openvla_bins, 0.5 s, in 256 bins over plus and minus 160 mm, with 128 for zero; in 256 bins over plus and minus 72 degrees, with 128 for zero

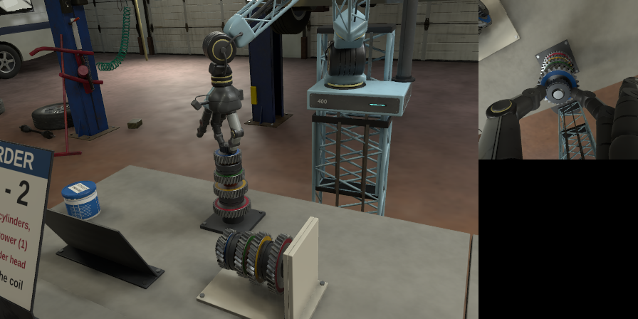R -37 -50 1215, 6 91 40, -54 -31 78, 40, tips 0 -33 176, 30 116 165, 0 30 178, -30 120 162. Base. Camera 1628, -7 -92 -40

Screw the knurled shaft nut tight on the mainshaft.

128 127 128 133 210 164 41 128 128 128 128 118 135 128 127 128 128 122 133 128 128 128
